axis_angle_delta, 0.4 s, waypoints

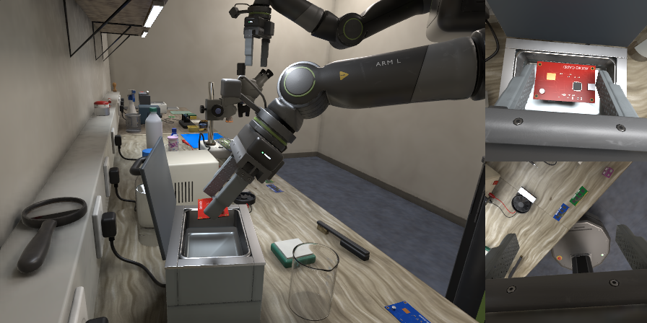R 596 69 1148, 0 0 -100, 0 -100 0, 110. L 436 603 934, 52 33 -79, 54 -84 0, 69. Camera 223 974 1124, 39 -87 -29, -91 -42 4

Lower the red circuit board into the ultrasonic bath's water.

right position: 0.0 0.0 0.0; rotation: 0.70 -0.69 0.19 0.1
left position: 0.4 0.3 -3.8; rotation: -0.55 0.83 0.00 5.7; gripper: 6.3
